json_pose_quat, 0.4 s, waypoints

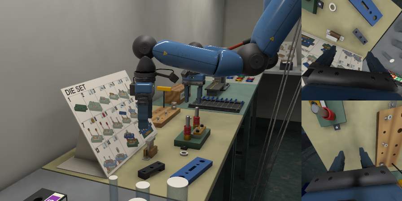R 408 -170 118, 0 1 -100, 96 -29 0, 47. L 565 271 162, 0 0 -100, 0 100 0, 94. Base. Camera 440 1158 450, 12 -96 -25, -99 -12 0
{"right": {"position": [0.408, -0.170, 0.118], "rotation": [0.003, -0.802, -0.597, -0.001], "gripper": 0.047}, "left": {"position": [0.565, 0.271, 0.162], "rotation": [0.000, 0.000, 1.000, 0.000], "gripper": 0.094}, "base": [0.000, 0.000, 0.000]}

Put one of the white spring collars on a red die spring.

{"right": {"position": [0.425, -0.259, 0.048], "rotation": [-0.001, -0.802, -0.597, 0.000]}}
